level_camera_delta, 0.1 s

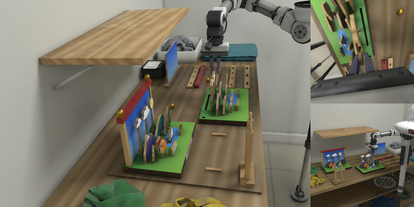R 219 479 1209, -1 100 -1, -96 0 26, 15. Base. Camera 635, -4 45 89, 100 9 0

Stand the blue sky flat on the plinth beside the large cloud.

R500488500500500500500 B500500500
